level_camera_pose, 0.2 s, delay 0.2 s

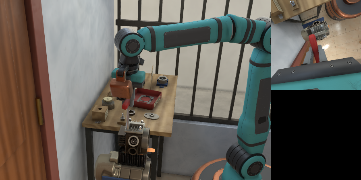R -14 499 964, 0 100 0, 96 0 -26, 18. Base. Camera 712, 1 42 91, 100 -3 0
R497625491500600500596500474018 B500500500

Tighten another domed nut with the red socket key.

R497625491500600500529500404000
